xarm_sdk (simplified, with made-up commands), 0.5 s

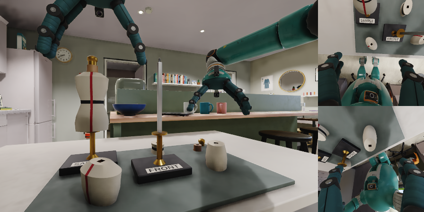R 504 -317 165, -48 40 -78, -63 -77 -1, 126, tips 0 -75 146, 12 74 147, -12 74 147. L 439 -10 262, 0 0 -100, 0 -100 0, 126, tips 0 75 145, 12 -74 147, -12 -74 147. Base. Head -19 0. Camera 179 -29 170, 95 -33 0, -33 -95 0
right.set_servo_cartesian([504.0, -317.0, 165.1, -179.3, 38.4, -38.9])
right.set_gripper_position(850)
right.move_thumb(0.0, -74.9, 145.6)
right.move_index(11.5, 73.6, 146.7)
right.move_middle(-11.5, 73.6, 146.7)
left.set_servo_cartesian([439.3, -9.8, 261.8, 180.0, 0.0, 0.0])
left.set_gripper_position(850)
left.move_thumb(0.0, 75.1, 145.4)
left.move_index(11.5, -74.0, 146.6)
left.move_middle(-11.5, -74.0, 146.6)
base.move(0.0, 0.0, 0.0)
head.move(-19.0, 0.2)

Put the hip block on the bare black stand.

right.set_servo_cartesian([504.4, -316.7, 133.0, -179.4, 38.4, -39.3])
right.set_gripper_position(720)
right.move_thumb(0.0, -62.9, 145.6)
right.move_index(11.5, 61.6, 146.7)
right.move_middle(-11.5, 61.6, 146.7)
left.set_servo_cartesian([433.0, 0.8, 235.8, 177.0, -3.4, 0.1])
left.set_gripper_position(720)
left.move_thumb(0.0, 63.1, 145.4)
left.move_index(11.5, -60.9, 146.9)
left.move_middle(-11.5, -60.9, 146.9)
base.move(-0.2, 0.2, 0.0)
